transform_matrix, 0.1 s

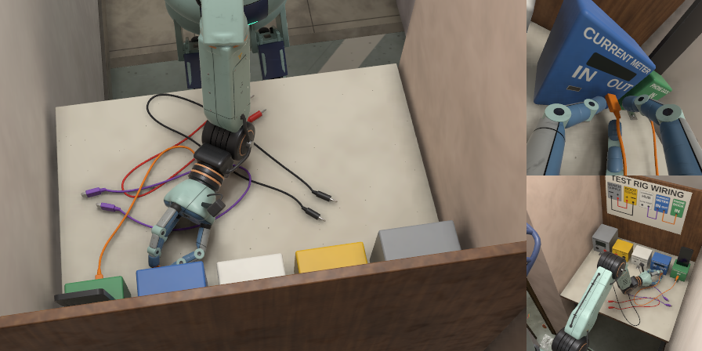R 628 -204 44, 79 -58 -20, -55 -82 19, 26, tips 0 -20 147, 18 10 147, -20 12 147. Base. Camera 1126 -98 1328, -44 6 -90, 16 99 -1
matrix: 0.273 -0.547 0.792 0.628 0.043 -0.815 -0.578 -0.204 0.961 0.192 -0.199 0.044; gripper: 0.026; thumb: 0.000 -0.020 0.147; index: 0.018 0.010 0.147; middle: -0.020 0.012 0.147
base: 0.000 0.000 0.000

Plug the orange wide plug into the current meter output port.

matrix: 0.273 -0.547 0.792 0.615 0.043 -0.815 -0.578 -0.200 0.961 0.192 -0.199 0.048; thumb: 0.000 -0.021 0.146; middle: -0.020 0.012 0.146
